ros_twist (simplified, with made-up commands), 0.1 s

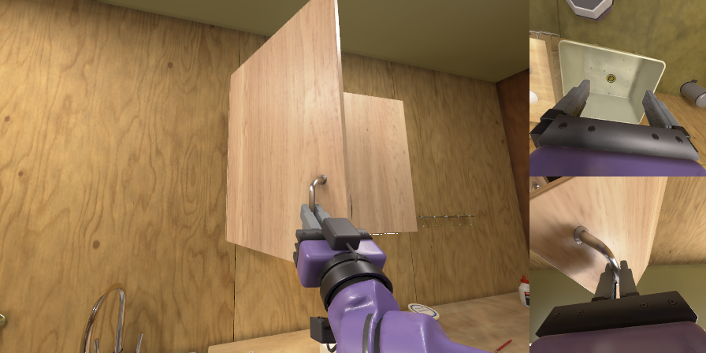R 427 -175 620, 87 -14 48, 16 99 0, 12. L 487 375 345, 0 0 -100, 0 100 0, 94. Camera 133 -21 644, 97 -22 13, -23 -97 0

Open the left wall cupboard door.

right_twist: {linear: {x: -0.048, y: 0.222, z: 0.000}, angular: {x: -0.01, y: -0.01, z: -0.18}}
right_gripper: {position: 0.000}
left_twist: {linear: {x: 0.000, y: 0.001, z: 0.000}, angular: {x: 0.00, y: 0.00, z: 0.00}}
left_gripper: {position: 0.094}
